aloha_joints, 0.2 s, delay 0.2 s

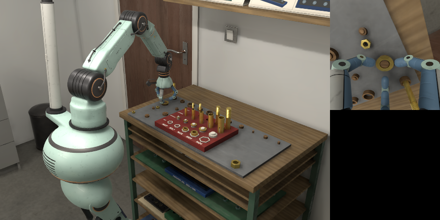R joints -17 49 86 -2 39 -11, 541 174 854, 1 0 -100, 86 50 1, 48, tips 0 -32 133, 27 16 133, -27 16 133. Torso joints 310. Base. Camera -628 -1214 1681, 58 69 -44, 76 -65 -3
[-0.303, 0.862, 1.495, -0.040, 0.689, -0.194, 0.33, 0.000, -0.032, 0.133, 0.027, 0.016, 0.133, -0.027, 0.016, 0.133, 0.310, 0.000, 0.000, 0.000]

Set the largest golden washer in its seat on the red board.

[-0.302, 0.884, 1.493, -0.041, 0.668, -0.194, 0.28, 0.000, -0.028, 0.133, 0.022, 0.014, 0.133, -0.023, 0.013, 0.133, 0.310, 0.000, 0.000, 0.000]
